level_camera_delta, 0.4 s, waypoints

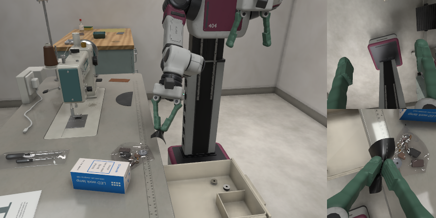R -5 351 622, -21 84 -50, -93 -2 36, 2. L 251 130 734, 0 100 0, -99 0 -15, 100. Camera 1202, 0 43 90, 100 0 0

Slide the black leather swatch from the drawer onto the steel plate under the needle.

R402512614494556506498 L500500500500500500500
